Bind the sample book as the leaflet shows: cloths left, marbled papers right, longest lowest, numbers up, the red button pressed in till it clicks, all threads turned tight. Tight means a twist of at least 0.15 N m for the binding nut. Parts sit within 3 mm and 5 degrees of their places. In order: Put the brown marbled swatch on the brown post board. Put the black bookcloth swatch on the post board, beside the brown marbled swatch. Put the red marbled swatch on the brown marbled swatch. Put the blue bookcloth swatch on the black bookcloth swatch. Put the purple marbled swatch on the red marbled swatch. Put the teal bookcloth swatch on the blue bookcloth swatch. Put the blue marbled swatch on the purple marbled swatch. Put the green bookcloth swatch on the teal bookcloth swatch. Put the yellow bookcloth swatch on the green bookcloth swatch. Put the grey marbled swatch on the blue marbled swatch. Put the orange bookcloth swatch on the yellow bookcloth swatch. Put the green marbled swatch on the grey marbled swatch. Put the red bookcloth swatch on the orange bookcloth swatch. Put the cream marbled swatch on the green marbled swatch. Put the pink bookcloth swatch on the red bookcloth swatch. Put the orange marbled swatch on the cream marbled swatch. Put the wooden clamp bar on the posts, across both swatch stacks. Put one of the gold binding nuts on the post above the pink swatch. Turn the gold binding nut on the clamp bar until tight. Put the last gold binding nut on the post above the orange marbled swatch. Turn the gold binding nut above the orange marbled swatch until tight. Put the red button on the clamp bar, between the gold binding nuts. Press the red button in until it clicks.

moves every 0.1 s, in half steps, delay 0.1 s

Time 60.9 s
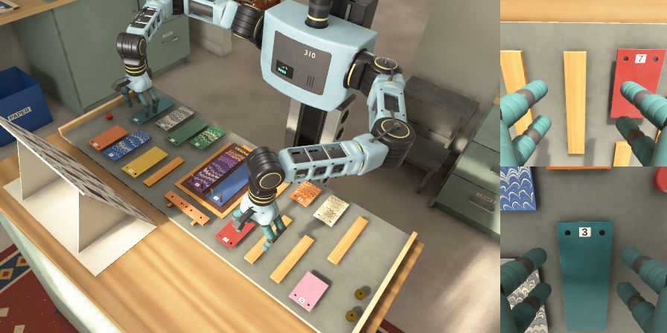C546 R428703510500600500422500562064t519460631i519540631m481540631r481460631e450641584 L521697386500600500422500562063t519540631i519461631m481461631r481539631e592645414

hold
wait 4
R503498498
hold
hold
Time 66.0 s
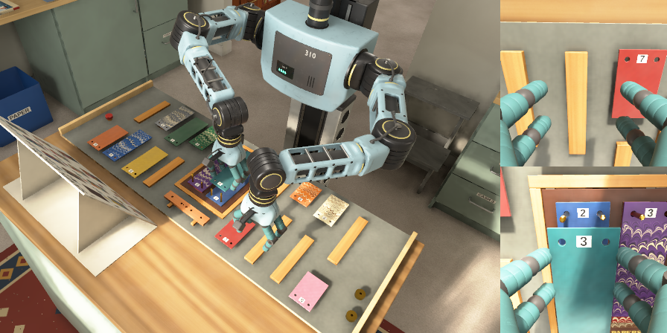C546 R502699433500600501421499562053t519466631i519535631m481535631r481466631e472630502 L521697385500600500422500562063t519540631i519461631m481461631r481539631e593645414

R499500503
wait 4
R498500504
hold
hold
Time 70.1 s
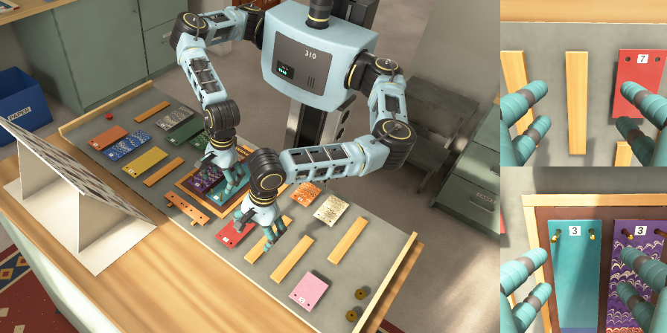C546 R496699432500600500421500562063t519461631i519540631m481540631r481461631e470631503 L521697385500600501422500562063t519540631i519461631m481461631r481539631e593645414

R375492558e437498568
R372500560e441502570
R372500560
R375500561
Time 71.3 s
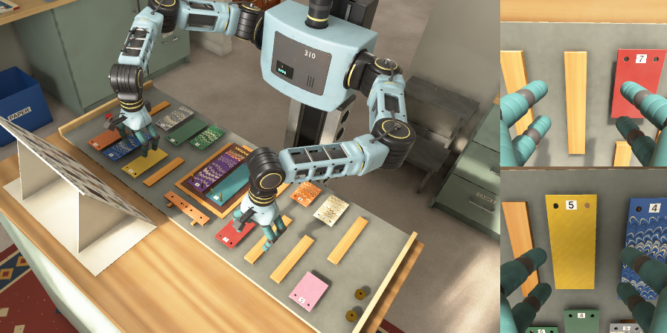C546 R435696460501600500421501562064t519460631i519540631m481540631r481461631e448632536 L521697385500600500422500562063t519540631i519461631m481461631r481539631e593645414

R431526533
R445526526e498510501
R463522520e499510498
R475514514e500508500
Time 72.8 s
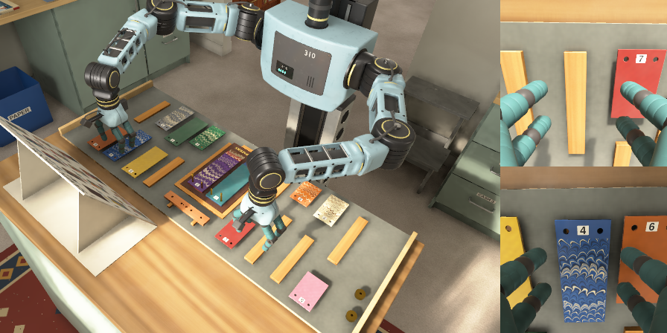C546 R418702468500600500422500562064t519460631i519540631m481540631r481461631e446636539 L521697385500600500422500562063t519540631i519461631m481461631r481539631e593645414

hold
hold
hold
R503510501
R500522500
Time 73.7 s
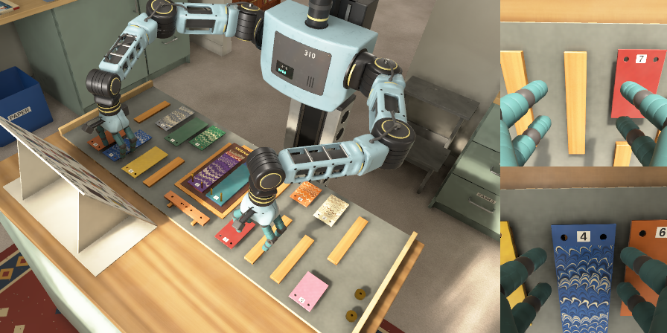C546 R418708468500600501422500562064t519460631i519540631m481540631r481461631e446638538 L521697385500600500422500562063t519540631i519461631m481461631r481539631e593645414

R503516501498498501500
hold
hold
R502500503500500500500
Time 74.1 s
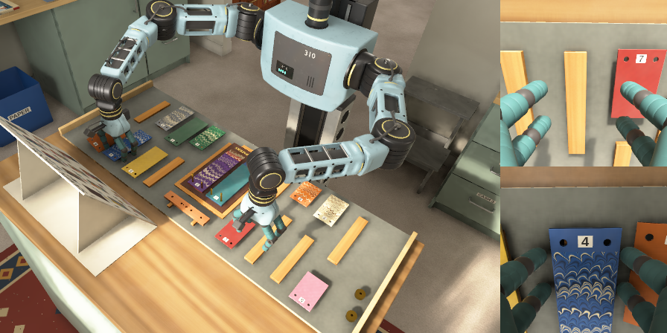C546 R418711468500600500421500562063t519460631i519540631m481540631r481461631e446640538 L521697385500600500422500562063t519540631i519461631m481461631r481539631e593645414

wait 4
R499500503
hold
hold
hold
Rt500505500i500495500m500495500r500505500
R500500500
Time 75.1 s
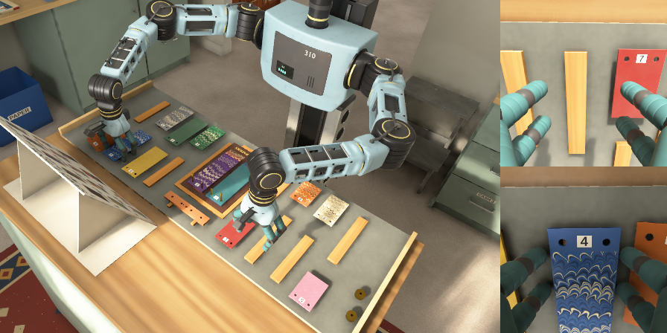C546 R418711468500600500421500562063t519460631i519540631m481540631r481461631e446640538 L521697385500600500422500562063t519540631i519461631m481461631r481539631e593645414

Rt500505500i500495500m500495500
Rt500501500i500499500m500499500r500501500
Rt500503500i500494500m500494500r500505500
R501496502t500507499i500489499m500489499r500511499
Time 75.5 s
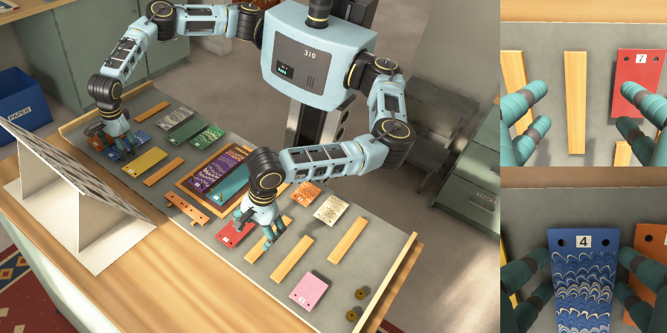C546 R418711468500600500421500562056t519464631i519537631m481536631r481464631e446640538 L521697386500600500422500562063t519540631i519461631m481461631r481539631e593645414

R501478502t500509499i500485498m500485498r500514498
R506456501i500487498
R521426496
R541412490e506460501
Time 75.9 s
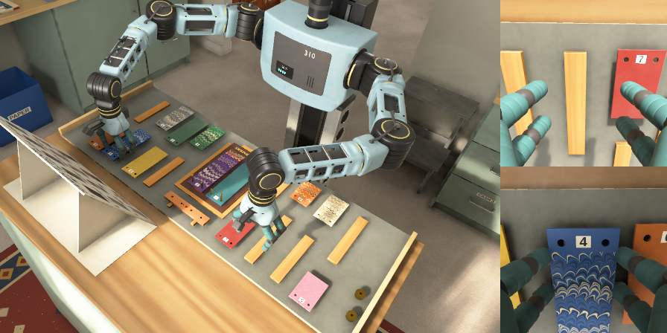C546 R418709468500600500421500562053t519465631i519535631m481534631r481465631e446639538 L521697385500600500422500562063t519540631i519461631m481461631r481539631e593645414

R574430478e508462495
R603458468e510470486
R623484462e511482476
R630494460e512488468
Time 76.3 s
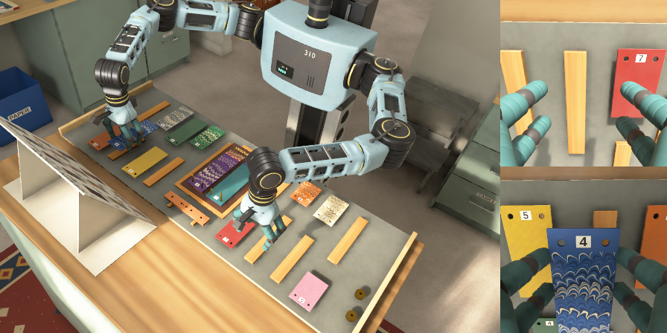C546 R428697464499600500421500562053t519465631i519535631m481534631r481465631e447633539 L521696386500600500422500562063t519540631i519461631m481461631r481539631e593645414

R631498459e517486460
R633498458
R633500458
R631500459
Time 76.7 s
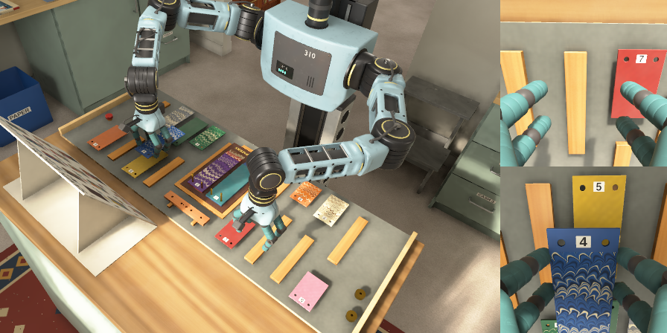C546 R449696457499600500421499562053t519465631i519535631m481534631r481465631e449630533 L521697385500600500422500562063t519540631i519461631m481461631r481539631e593645414

R626500463
R618500465e534492442
R606500469e534492446
R592502473e534496449
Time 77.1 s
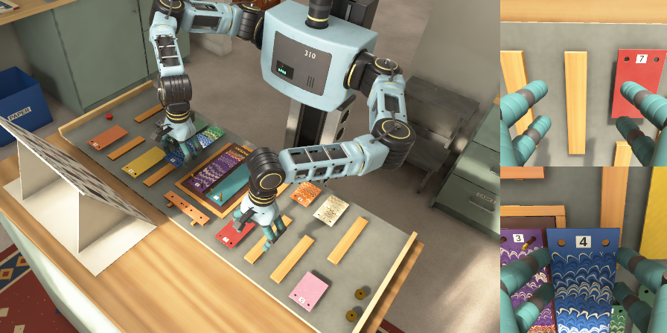C546 R470697450499600500421499562053t519465631i519535631m481534631r481465631e454629524 L521697385500600500422500562063t519540631i519461631m481461631r481539631e593645414

R575508479e527502458
R558512483499500498500e523506466
R543514489
R529512493
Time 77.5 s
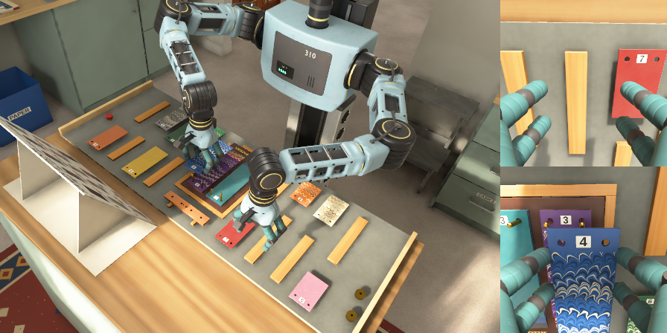C546 R484698445499600501421499562053t519465631i519535631m481534631r481465631e459628516 L521697385500600500422500562063t519540631i519461631m481461631r481539631e593645414

hold
hold
hold
R501500502
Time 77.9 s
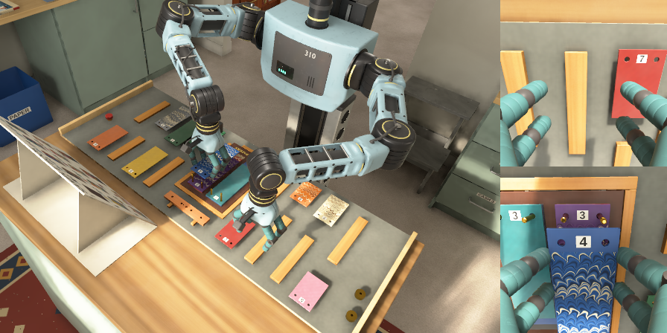C546 R487699444500600500421500562053t519465631i519535631m481534631r481465631e460629514 L521697385500600500422500562063t519540631i519461631m481461631r481539631e593645414

hold
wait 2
R494498494
R488498489
R486502485
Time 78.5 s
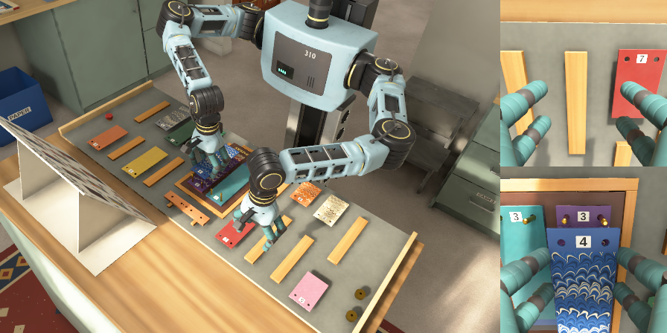C546 R487699443500600500421500562053t519465631i519535631m481534631r481465631e460629514 L521697385500600500422500562063t519540631i519461631m481461631r481539631e593645414

R488504489
R494508494
R497508499
R499510503
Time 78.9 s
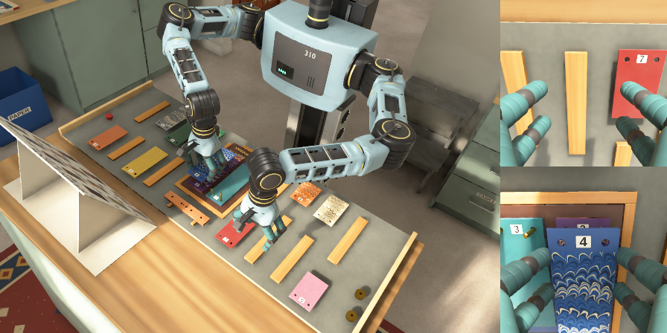C546 R485700441500600500421500562053t519465631i519535631m481534631r481465631e461630513 L521697385500600500422500562063t519540631i519461631m481461631r481539631e593645414

R499512503
hold
R501506502
hold
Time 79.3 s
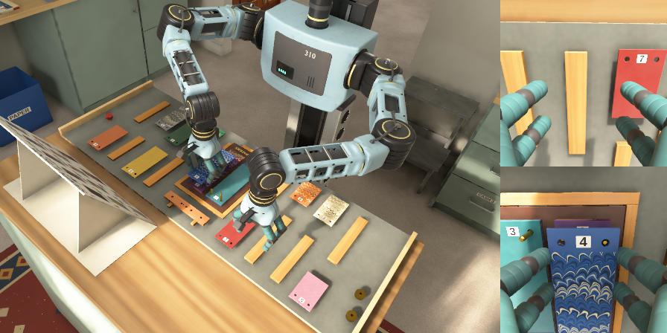C546 R485702441500600500421500562053t519465631i519535631m481534631r481465631e461631512 L521697385500600500422500562063t519540631i519461631m481461631r481539631e593645414

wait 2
R499500503
R499504503
R499512503
R501520504
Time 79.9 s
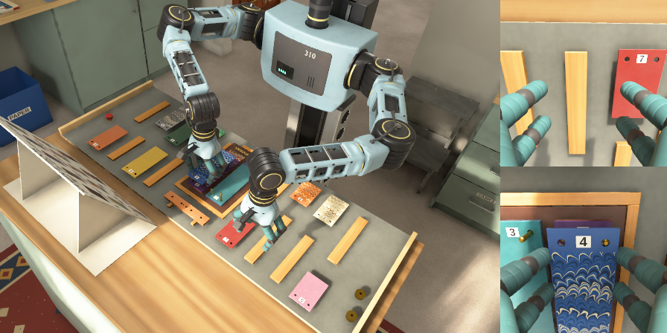C546 R485703441500600500421500562053t519465631i519535631m481534631r481465631e461631512 L521697385500600500422500562063t519540631i519461631m481461631r481539631e593645414

R501524504
R499524503t500506499i500490498m500490498r500510498
R501516502t500502500i500497500m500497500r500503500
R501506502t500499500i500501500m500501500r500499500
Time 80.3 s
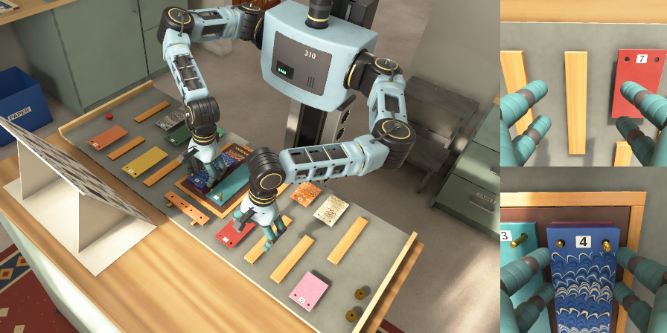C546 R485706441500600500421500562053t519465631i519535631m481534631r481465631e461633512 L521697385500600500422500562063t519540631i519461631m481461631r481539631e593645414

Rt500497500i500503500m500503500r500497500
R499492503t500499500i500501500m500501500r500499500
R499474503t500498500i500502500m500502500r500498500
R498456508t500497500i500503500m500503500r500497500
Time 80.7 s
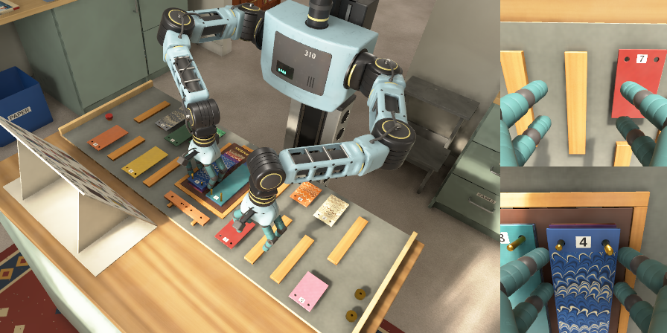C546 R485707441500600500421500562058t519463631i519537631m481537631r481463631e461633512 L521697385500600500422500562063t519540631i519461631m481461631r481539631e593645414

R487438528e487466528
R473434554e472460552
R457452583e456466579
R446476607
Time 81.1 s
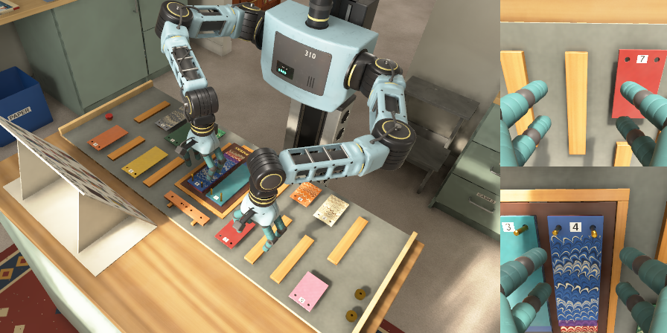C546 R483699444500600500421500562063t519460631i519539631m481539631r481460631e459629516 L521697385500600501422500562063t519540631i519461631m481461631r481539631e593645414

R439494619
R439502622
R440504616
R445508610
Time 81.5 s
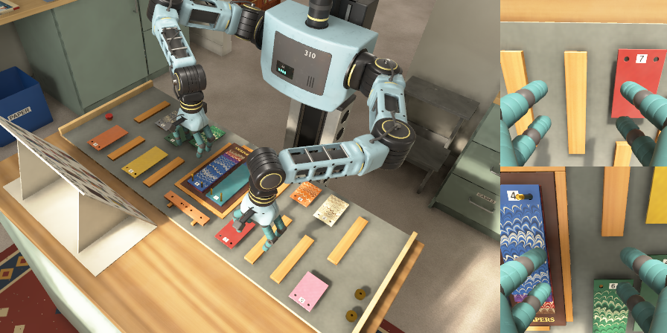C546 R474696462500600499421501562063t519460631i519540631m481539631r481460631e450626534 L521697385500600500422500562063t519540631i519461631m481461631r481539631e593645414

R452514598e480514597
R459522584
R466526568
R473526554503502501500
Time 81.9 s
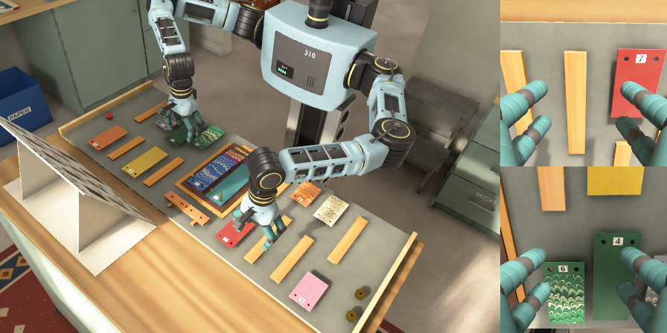C546 R466698479500600499421501562063t519460631i519540631m481539631r481460631e446629552 L521696386500600500422500562063t519540631i519461631m481461631r481539631e593645414

R482522538
R489516527
R495510515
hold
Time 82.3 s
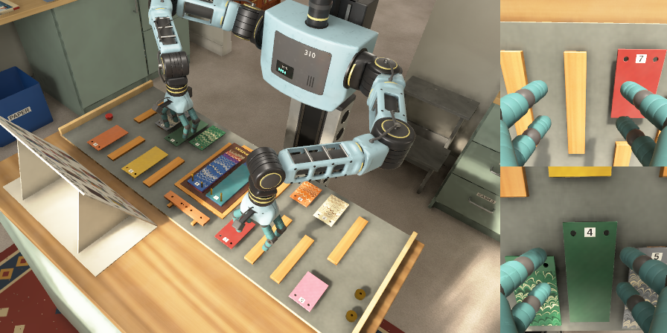C546 R462702487500600500422500562063t519460631i519540631m481539631r481460631e445632560 L521697386500600500422500562063t519540631i519461631m481461631r481539631e592645414

R502500503
R501498502
hold
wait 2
R499510503
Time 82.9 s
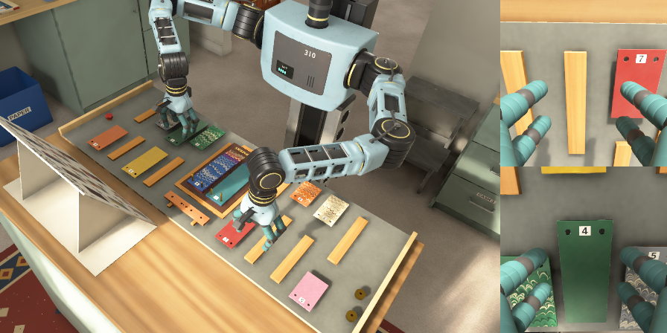C546 R462702487500600500422500562063t519460631i519540631m481539631r481460631e445632561 L521697385500600500422500562063t519540631i519461631m481461631r481539631e592645414

R499522503
R498534504500498500500
R499540503
R501536504
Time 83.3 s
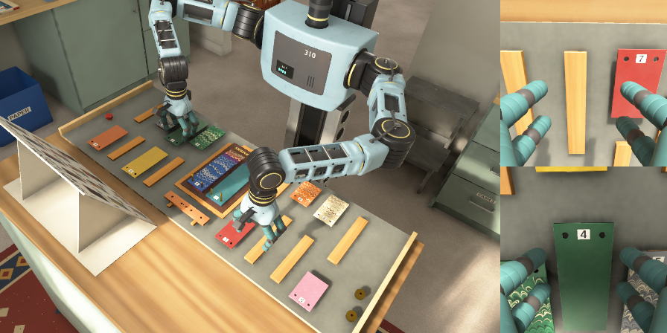C546 R461706488500600500422500562063t519460631i519540631m481539631r481460631e445633560 L521697385500600500422500562063t519540631i519461631m481461631r481539631e592645414

R502528503t500505500i500495500m500495500r500505500
R502516503
Rt500505500i500495500m500495500r500505500
R500502500t500501500i500499500m500499500r500501500
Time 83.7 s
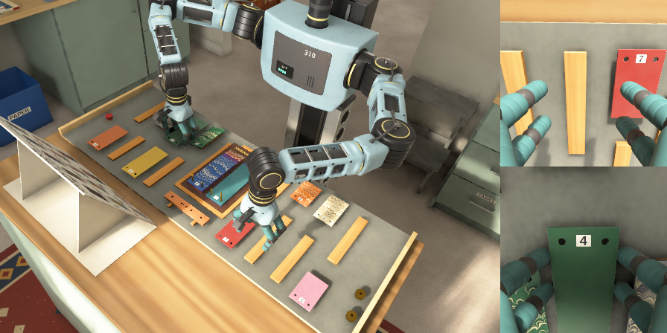C546 R461711488500600500421500562056t519464631i519536631m481536631r481464631e444635560 L521697385500600500422500562063t519540631i519461631m481461631r481539631e592645414

Rt500504499i500494499m500494499r500506499
Rt500507499i500488498m500488498r500512498
R501496502t500509499i500486498m500486498r500514498
R501480502
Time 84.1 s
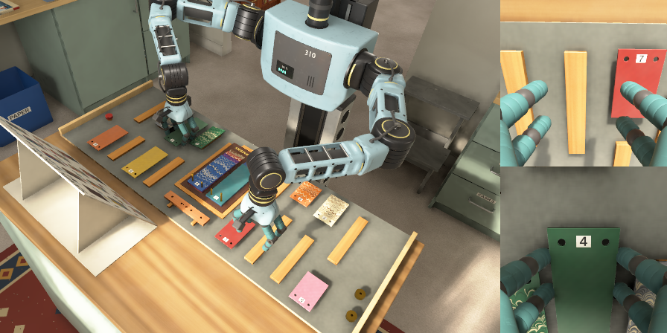C546 R461711488500600500421500562054t519465631i519535631m481535631r481465631e444635560 L521697385500600500422500562063t519540631i519461631m481461631r481539631e592645414

R504458499e504480502
R512430490
R524414475
R543430445
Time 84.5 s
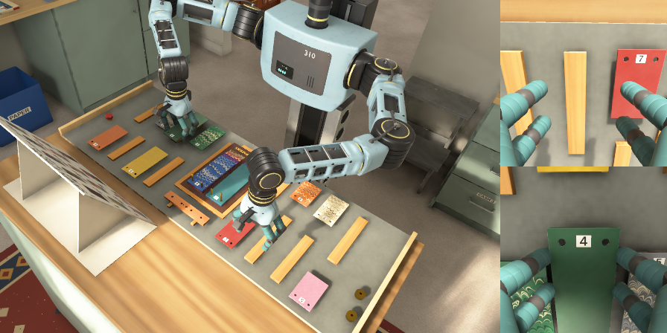C546 R462704487500600500421500562053t519466631i519535631m481535631r481465631e445633560 L521697386500600500422500562063t519540631i519461631m481461631r481539631e592645414

R561458422
R574484406
R580494400e527480377
R582498399e535484379
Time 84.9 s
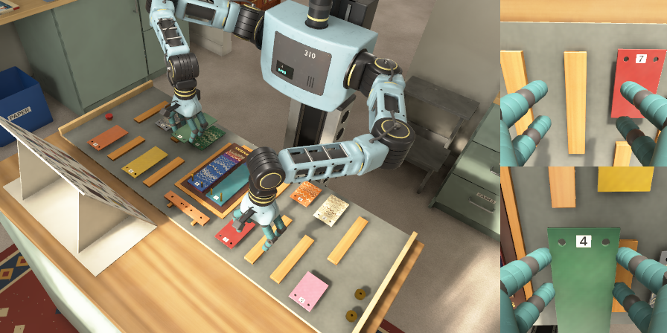C546 R471696474500600501421499562053t519466631i519535631m481535631r481465631e446628547 L521697385500600500422500562063t519540631i519461631m481461631r481539631e592645414

R582498399e543490383
R582500399e551498385
R580500400e559504389
R576500405
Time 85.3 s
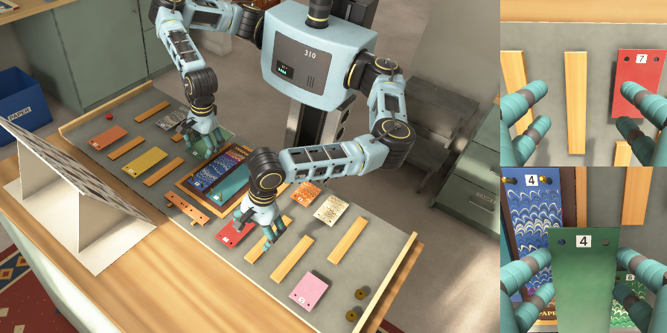C546 R484696457500600501421499562053t519466631i519535631m481535631r481465631e453625527 L521697385500600500422500562063t519540631i519461631m481461631r481539631e593645414

R571500411
R563502421
R554506433
R544510447
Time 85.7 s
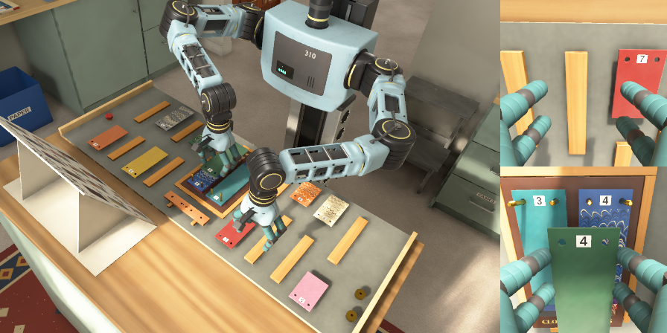C546 R495696441500600501421499562053t519466631i519535631m481535631r481465631e463627511 L521697385500600500422500562063t519540631i519461631m481461631r481539631e593645414

R535514458
R524514470
R516512480497500499500
hold
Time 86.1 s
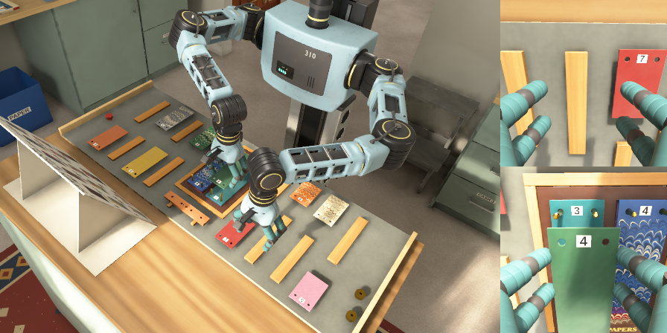C546 R501699434500600501421499562053t519466631i519535631m481535631r481465631e470630503 L521697385500600500422500562063t519540631i519461631m481461631r481539631e593645414

hold
hold
R499500503
hold
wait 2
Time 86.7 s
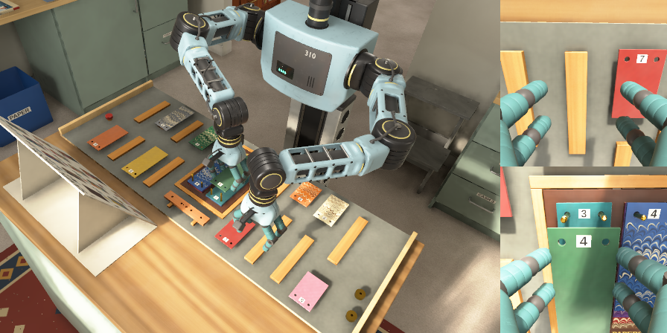C546 R502699433500600500421500562053t519466631i519535631m481535631r481465631e471631502 L521697385500600500422500562063t519540631i519461631m481461631r481539631e593645414

hold
R498498504
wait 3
R491498494
R486500485
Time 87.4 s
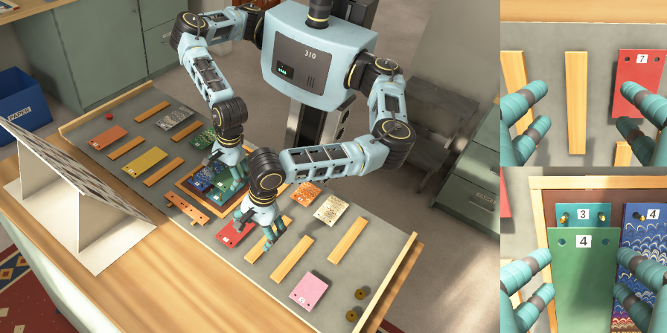C546 R502699433500600500421500562053t519466631i519535631m481535631r481465631e471631502 L521697385500600500422500562063t519540631i519461631m481461631r481539631e593645414

R485502484
R490504488
R494506494
R497508499e505502497
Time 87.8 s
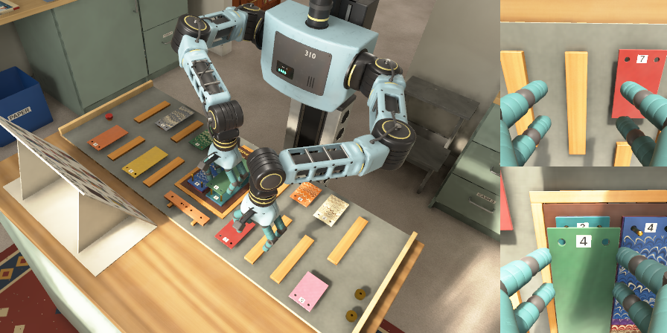C546 R499700430500600500421500562053t519466631i519535631m481535631r481465631e472632501 L521697385500600500422500562063t519540631i519461631m481461631r481539631e593645414

R499512503e503502498
R499512503
R501510504
hold
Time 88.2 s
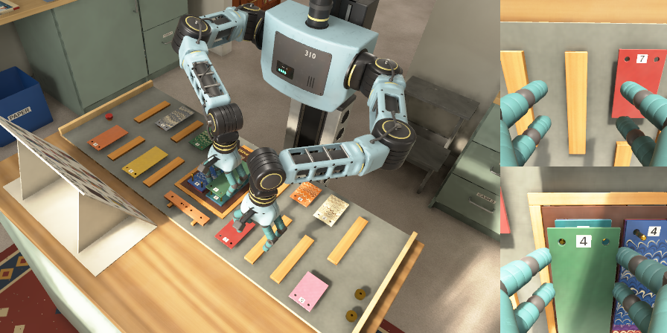C546 R499702430500600500421500562053t519466631i519535631m481535631r481465631e473633501 L521697385500600500422500562063t519540631i519461631m481461631r481539631e593645414

hold
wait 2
R499500503
R501504502
R501510502
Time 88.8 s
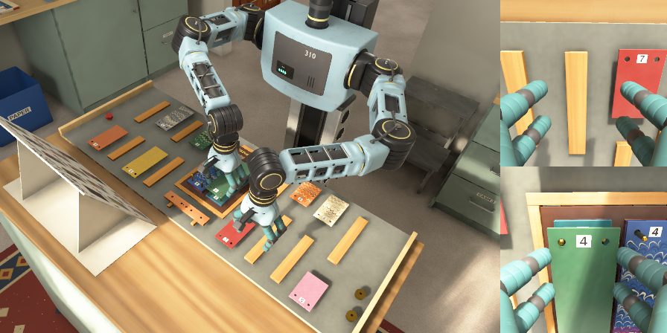C546 R499703430500600500421500562053t519466631i519535631m481535631r481465631e473633501 L521697385500600500422500562063t519540631i519461631m481461631r481539631e593645414

R499516503
R499520503
R499522503t500506500i500490499m500490499r500509499
Rt500502500i500497500m500497500r500503500
